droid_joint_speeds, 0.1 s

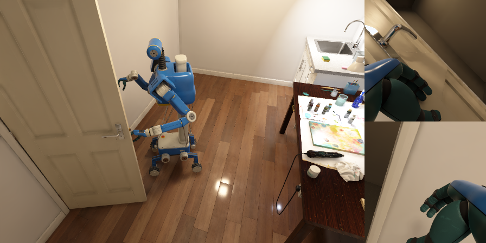R joints 19 17 -21 142 -19 -114 61, 486 -177 197, 40 10 -91, 73 -64 25, 51, tips 15 14 125, 21 79 125, 4 80 125. L joints -43 16 37 128 88 -29 -50, 338 479 99, 68 7 -73, -73 -7 -68, 28, tips 15 -25 124, 21 -69 125, 5 -67 125. Torso joints 556. Base. Camera 16 1686 1272, -6 -76 -65, -100 9 -2

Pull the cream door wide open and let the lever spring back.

[-0.03, 0.01, 0.04, 0.03, 0.03, 0.02, -0.01, 0.48, 0.000, 0.000, 0.000, 0.000, 0.000, 0.000, 0.000, 0.000, 0.000, 0.20, 0.23, 0.28, -0.46, 0.19, -0.02, -0.05, 0.70, 0.000, 0.000, 0.000, 0.000, 0.000, 0.000, 0.000, 0.000, 0.000, 0.000, 0.000, 0.000, 0.00]
